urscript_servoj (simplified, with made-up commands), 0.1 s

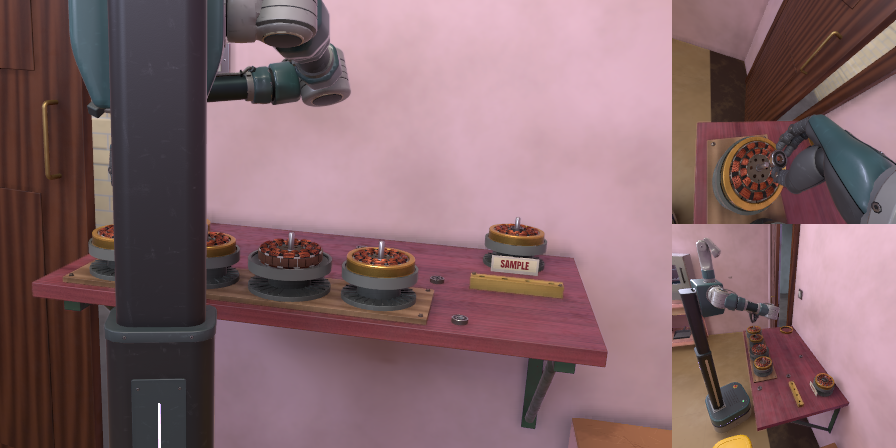R joints 70 20 -101 119 28 -75 79, 402 114 179, 1 0 -100, 87 50 1, 22, tips 14 26 124, 24 65 125, 6 63 125, -10 43 56, -22 42 51. Torso joints 847. Base. Camera -1071 -97 478, 96 -14 -24, -13 -99 4
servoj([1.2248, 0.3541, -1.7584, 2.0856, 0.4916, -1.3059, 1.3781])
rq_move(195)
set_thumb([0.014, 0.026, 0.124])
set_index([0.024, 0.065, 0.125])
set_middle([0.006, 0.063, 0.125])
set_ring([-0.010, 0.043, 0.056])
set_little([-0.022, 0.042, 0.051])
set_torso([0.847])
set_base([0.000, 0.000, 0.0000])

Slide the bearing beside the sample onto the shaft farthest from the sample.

servoj([1.2076, 0.3534, -1.7694, 2.0642, 0.4771, -1.2913, 1.3721])
rq_move(234)
set_thumb([0.014, 0.038, 0.121])
set_index([0.023, 0.059, 0.123])
set_middle([0.006, 0.057, 0.122])
set_ring([-0.011, 0.043, 0.056])
set_little([-0.021, 0.041, 0.052])
set_base([0.000, 0.000, 0.0002])
